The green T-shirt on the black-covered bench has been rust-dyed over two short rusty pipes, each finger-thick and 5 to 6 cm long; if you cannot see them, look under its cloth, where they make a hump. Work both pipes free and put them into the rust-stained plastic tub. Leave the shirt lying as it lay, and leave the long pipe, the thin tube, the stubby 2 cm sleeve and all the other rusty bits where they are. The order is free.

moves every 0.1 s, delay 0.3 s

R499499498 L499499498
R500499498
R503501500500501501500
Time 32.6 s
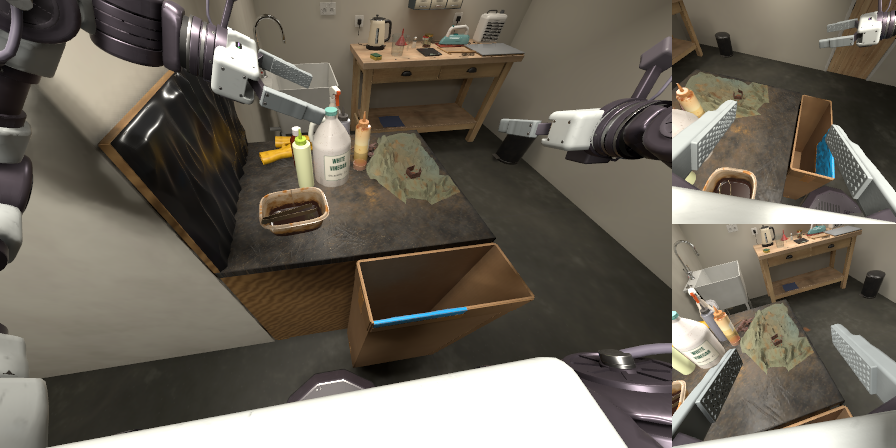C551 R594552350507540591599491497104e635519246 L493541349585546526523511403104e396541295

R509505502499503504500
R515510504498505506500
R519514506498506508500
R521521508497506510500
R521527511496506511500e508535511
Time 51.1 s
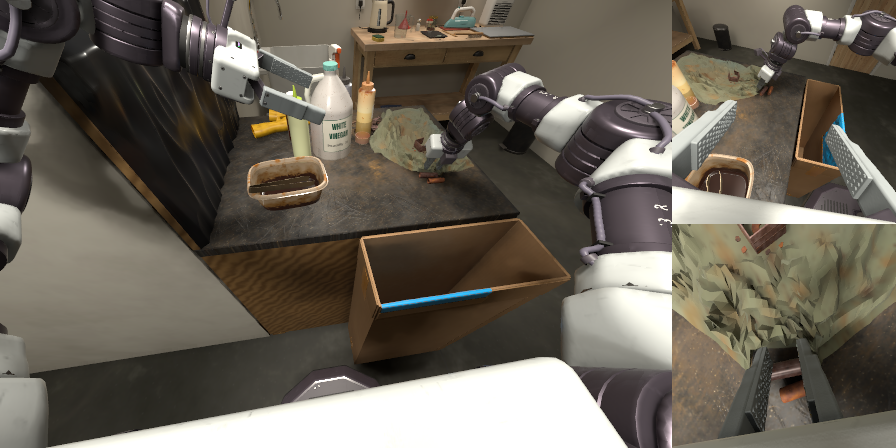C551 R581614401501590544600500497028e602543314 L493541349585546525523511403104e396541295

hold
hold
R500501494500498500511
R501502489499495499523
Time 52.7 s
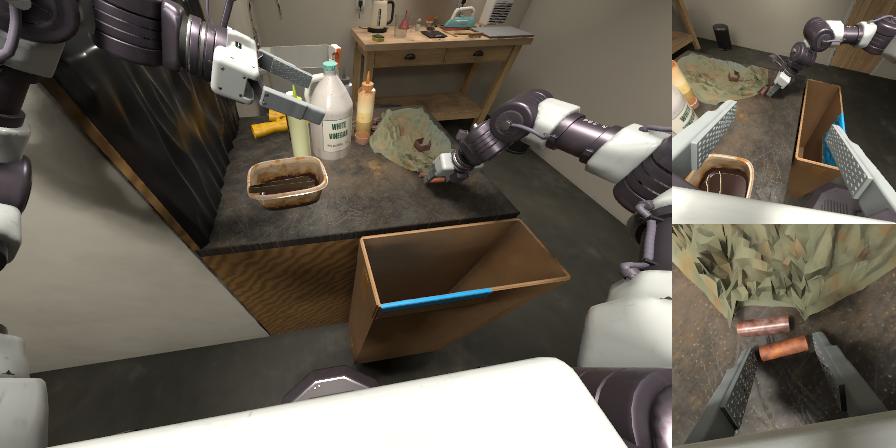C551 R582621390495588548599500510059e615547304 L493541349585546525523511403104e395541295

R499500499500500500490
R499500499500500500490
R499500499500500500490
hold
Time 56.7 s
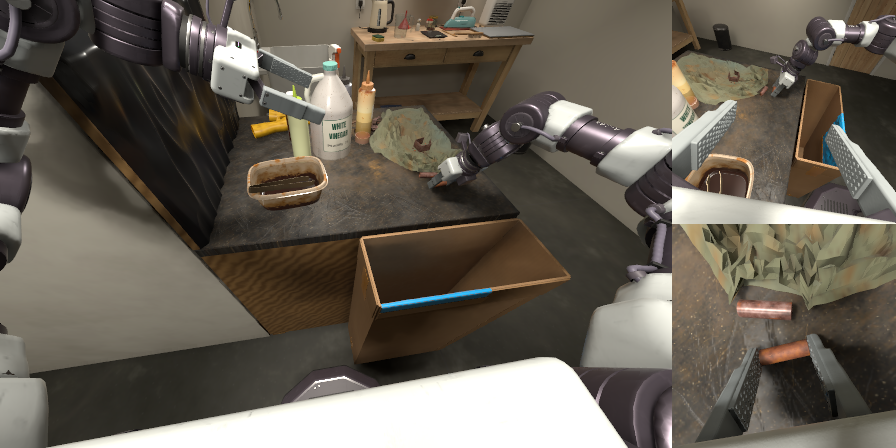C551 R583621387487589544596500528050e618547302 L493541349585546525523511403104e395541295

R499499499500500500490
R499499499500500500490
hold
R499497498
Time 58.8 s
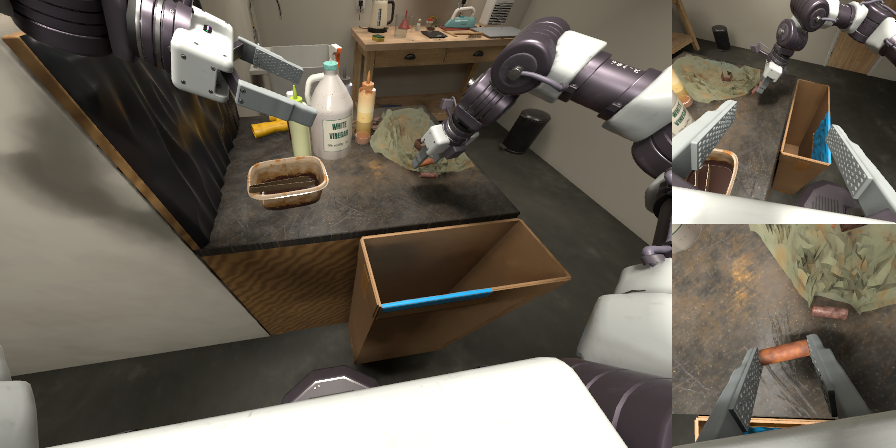C551 R557595380485591540594499535050e606528308 L489533331585546526524511403104e387538287

R445494490498496499500e461490518 L467483470
R445499490499496500500e460494517 L468484471
R446502490499496500500 L470485473e483495471
R446502490499496500500 L482489482e489495480
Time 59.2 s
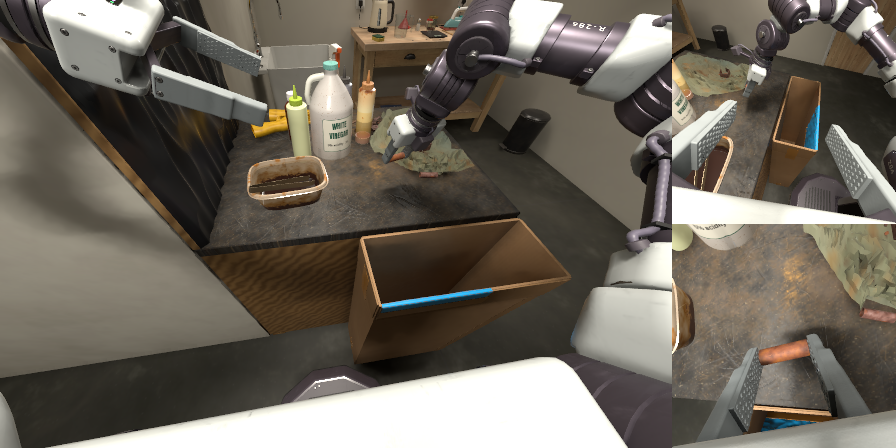C551 R535590377484592537591499541050e591520314 L476526319585546526524511403104e378536276

R445501490499496500500 L494495492
R446502491499496500500
R447503491498496500500
R447502490499496500500
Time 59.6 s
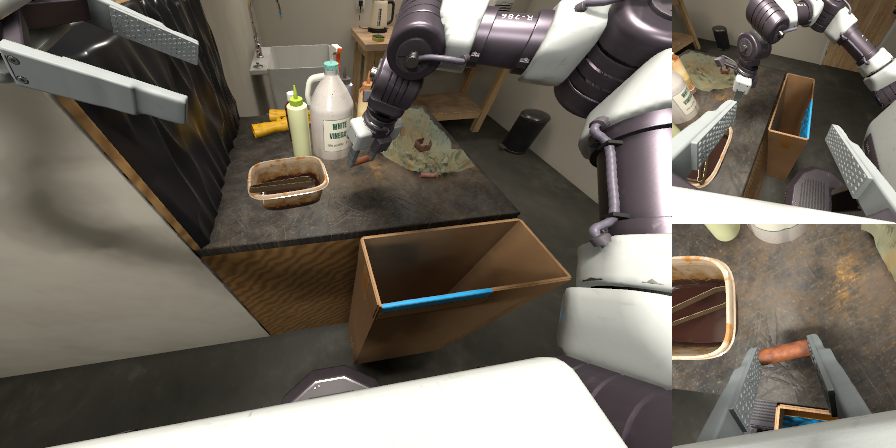C551 R511591373483592534589499546050e574518320 L466521310585546526523511403104e373535267

R450501490499496499500
R470500493
R491499497
hold
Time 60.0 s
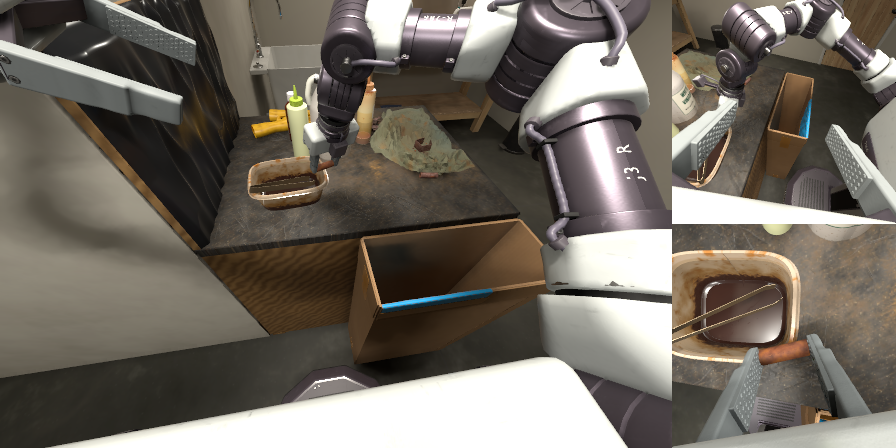C551 R488592369482593531586500551050e553518322 L466521310585546525523511403104e373535267

R504499500
hold
hold
L499499498
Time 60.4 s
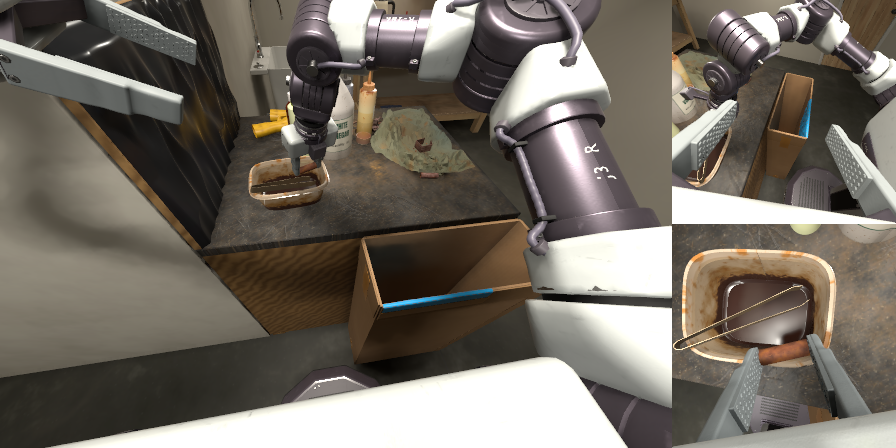C551 R483592368482594530585499552050e551518322 L467521310585546525523511403104e374535267

R502499499 L501499497
hold
R503499499
L501499499
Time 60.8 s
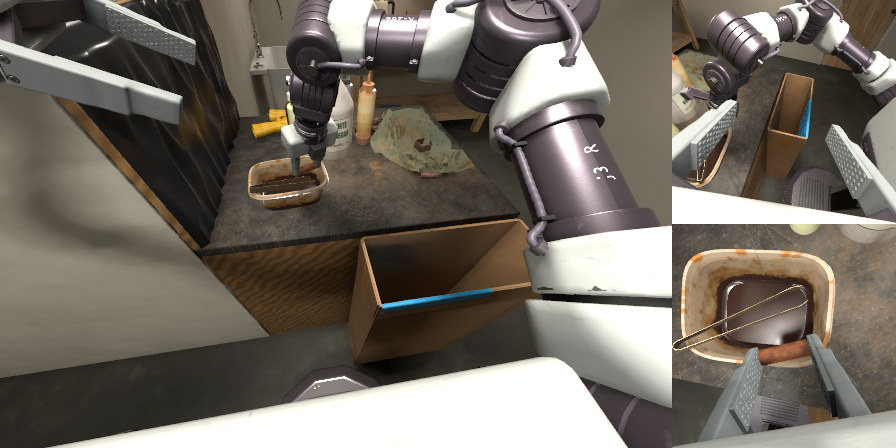C551 R483593368482594530585499552050e551518322 L466521310585546526523511403104e374535267

hold
R498506499
R494519501500500501500
R492529503
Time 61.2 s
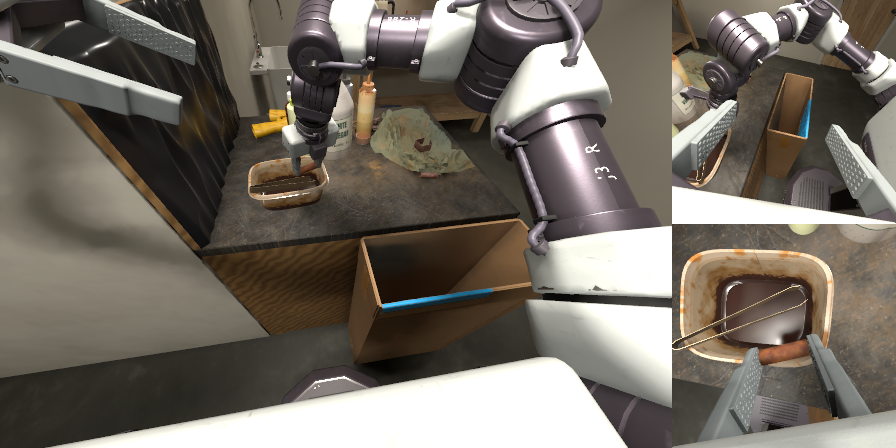C551 R483593368482594530585499552050e551518322 L466521310585546525523511403104e373535267

R493530506
R495529507
R496527507
R497525506
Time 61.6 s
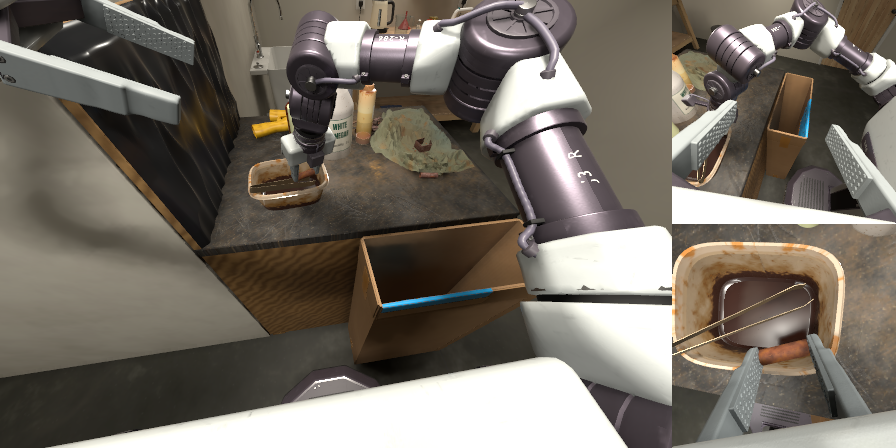C551 R480602370482594530585500552050e548525325 L466521310585546526523511403104e373535267

R497521506 L502499498
R497519505
R498517504
R499513503501500500510
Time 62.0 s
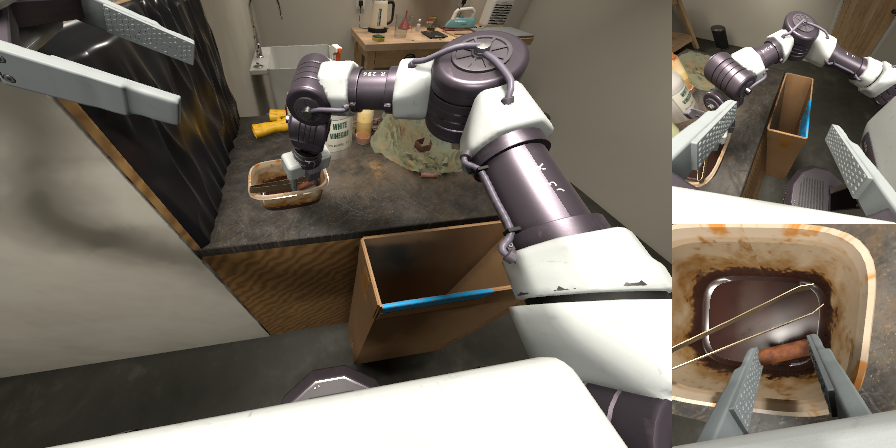C551 R478613373481594530585500552050e544532327 L466521310585546526523511403104e373535267

R500505501501500500507
hold
hold
hold
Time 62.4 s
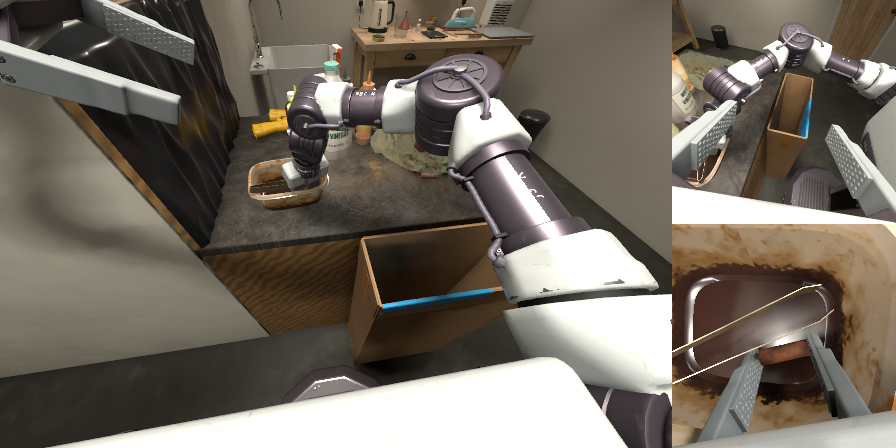C551 R477620375481593531585500552053e543536327 L466521310585546526523511403104e374535267

hold
hold
hold
R502499499
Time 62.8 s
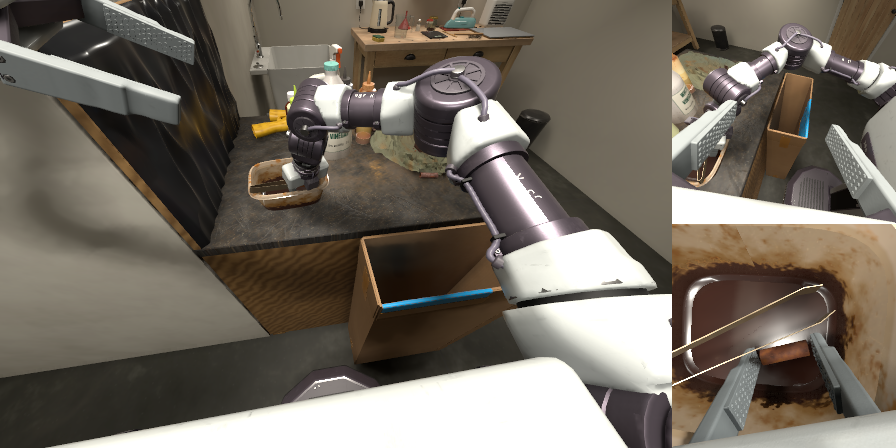C551 R477620375482593531585500552057e543536327 L466521310585546525523511403104e373535267

hold
R502499499
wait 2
R504482495
R506466490e508476495
R507457488
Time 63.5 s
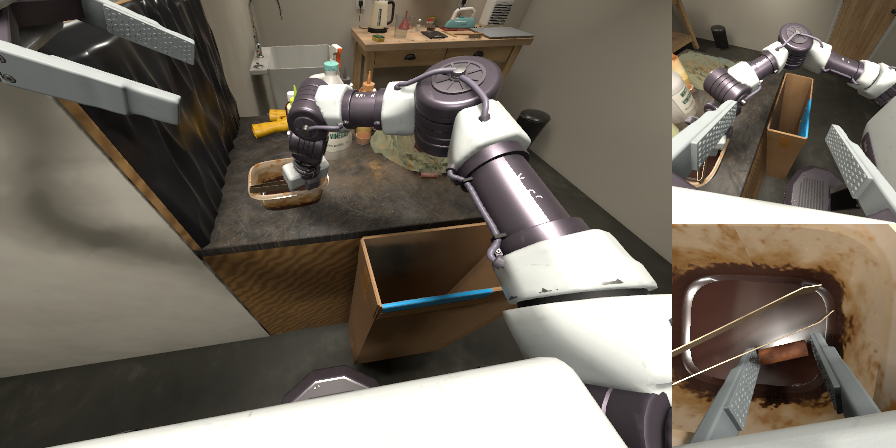C551 R477620375482593531585500552057e543536327 L466521310585546525523511403104e373535267

R508459488
R507459489
R510461490499500500495
R522470497500502500500
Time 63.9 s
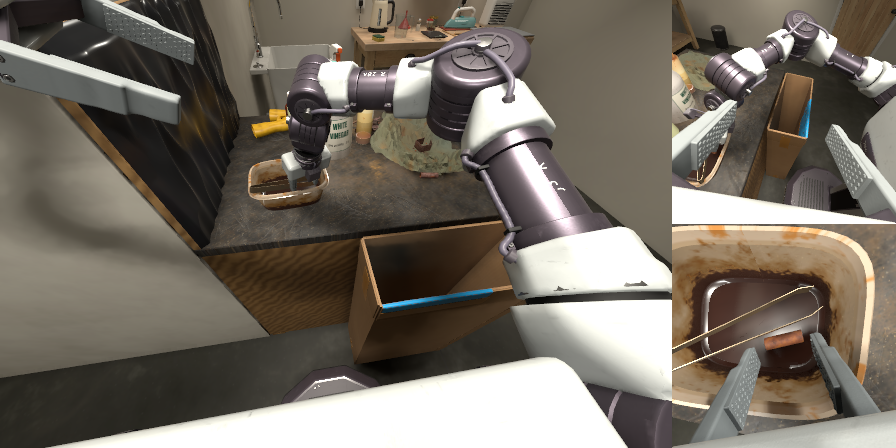C551 R479606372481593531585499552057e547525325 L466521309585546525523511403104e373535267

R536481506501505500489
R547491513501507501500
R552497517500508501492
R553499518501508500500
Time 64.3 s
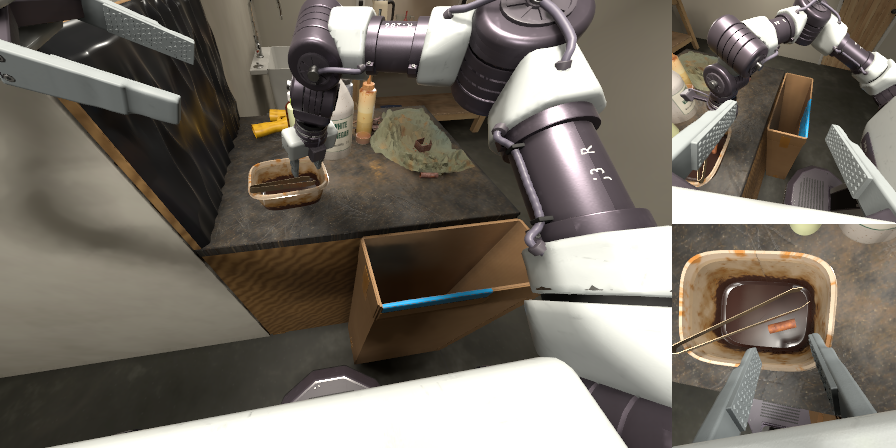C551 R486592370482593532586499550050e556517322 L466521310585546525523511403104e374535267

R552499518501508500492
R552499517501509500500e530502494
R553500517501509500491e529502493
R552500517502508500500
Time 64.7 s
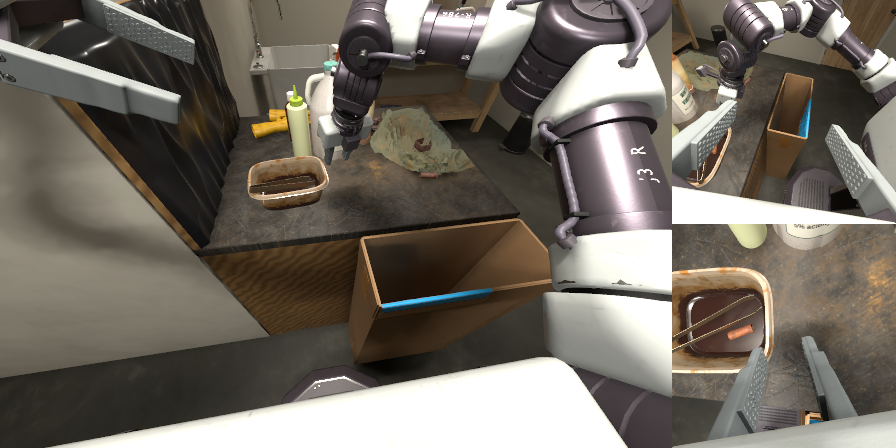C551 R507591377485592535592500540038e571519321 L466521310585546525523511403104e373535267

R553501517502508500492
R553505517501509500500
R552509517501509500500
R550513517502509500500
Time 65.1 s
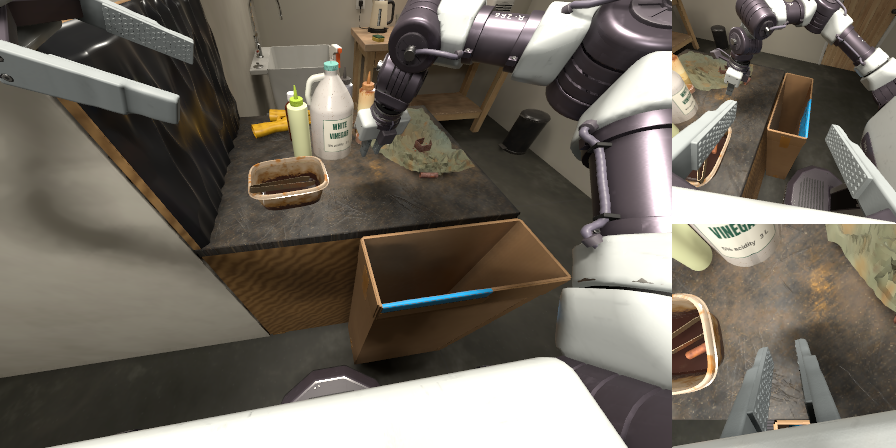C551 R527591384489592538596499530026e581519319 L466521310585546526523511403104e373535267

R550516517502509500500
R548519516502509500500
R548523515502510500500
R547524515502510501500
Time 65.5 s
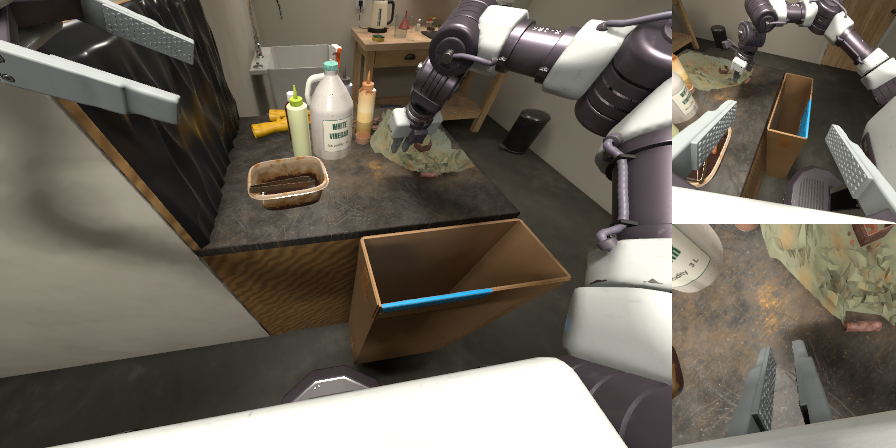C551 R549595392494591541599499517020e591524316 L466521310585546525523511403104e373535267

R544525514502509500500e506517502
R533528511501506500500e502516503
R520530508501504500500
R508527503
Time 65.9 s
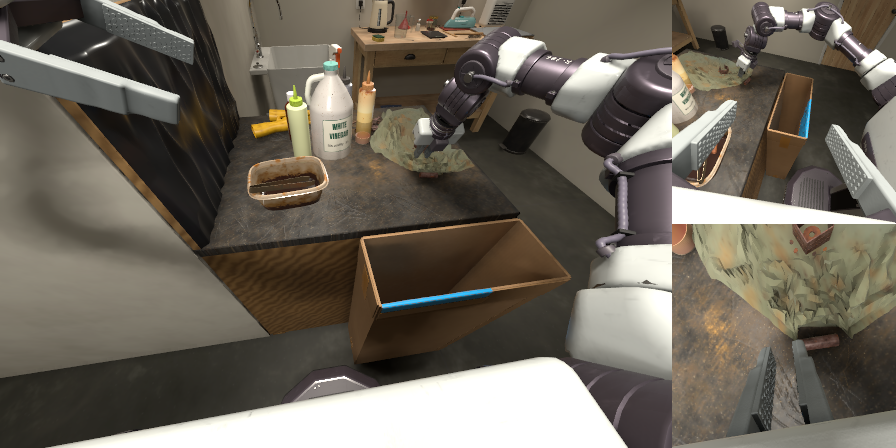C551 R571606400499590543600500501020e598533315 L466521310585546526523511403104e373535267

R501521499
R499511493
R499504488
R500500486
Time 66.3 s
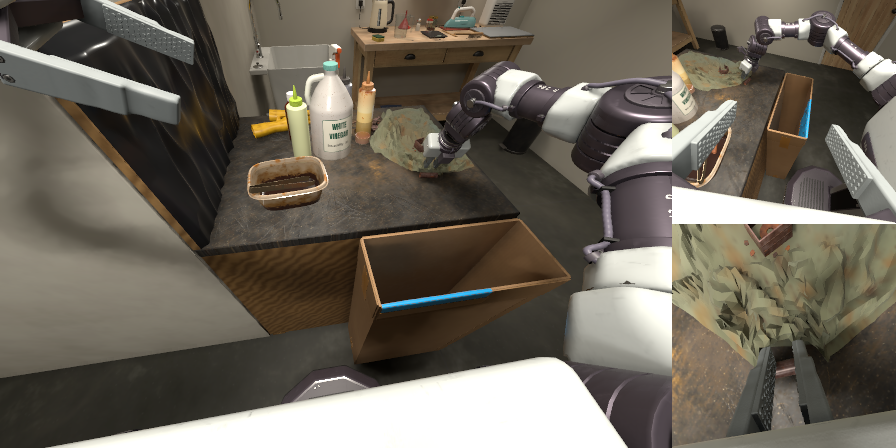C551 R579618403502590544600500496020e599539316 L466521310585546525523511403104e373535266

R500498487500500500515
R499487490
R499477492500500500531
R499478489502500500500
